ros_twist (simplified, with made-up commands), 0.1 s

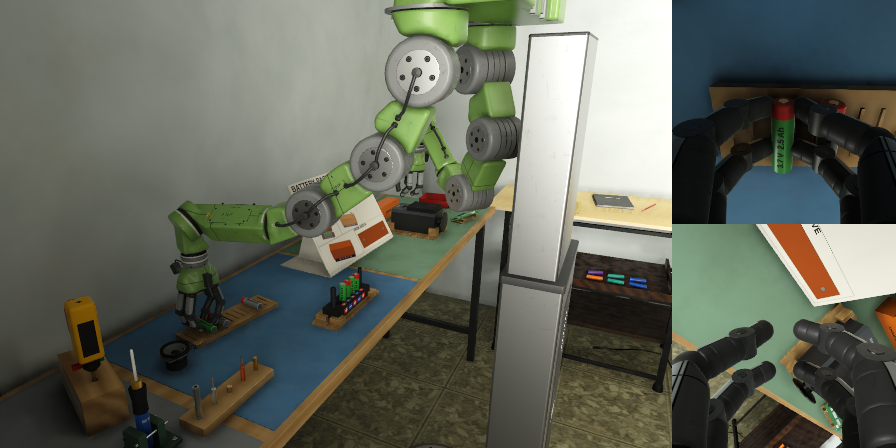R 357 -434 216, 26 -22 -94, 72 -61 34, 14, tips 18 -15 147, 18 15 146, -18 15 147, -18 -15 146. L 577 283 27, -2 -1 -100, -15 -99 1, 11, tips 19 12 145, 18 -14 146, -18 -14 146, -18 12 144. Base. Camera -221 1023 599, 48 -82 -30, -87 -50 -2

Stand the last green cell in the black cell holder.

right_twist: {linear: {x: 0.000, y: 0.000, z: 0.000}, angular: {x: 0.00, y: 0.00, z: 0.00}}
right_gripper: {position: 0.015}
right_thumb: {thumb_x: 0.000, thumb_y: 0.000, thumb_z: 0.000}
right_index: {index_x: 0.000, index_y: 0.000, index_z: 0.000}
right_middle: {middle_x: 0.000, middle_y: 0.000, middle_z: 0.000}
right_ring: {ring_x: 0.000, ring_y: 0.000, ring_z: 0.000}
left_twist: {linear: {x: 0.000, y: 0.001, z: 0.019}, angular: {x: 0.00, y: 0.00, z: 0.00}}
left_gripper: {position: 0.000}
left_thumb: {thumb_x: 0.000, thumb_y: 0.000, thumb_z: 0.000}
left_index: {index_x: 0.000, index_y: 0.000, index_z: 0.000}
left_middle: {middle_x: 0.000, middle_y: 0.000, middle_z: 0.000}
left_ring: {ring_x: 0.000, ring_y: 0.000, ring_z: 0.000}
cmd_vel: {linear: {x: 0.000, y: 0.000}, angular: {z: 0.00}}
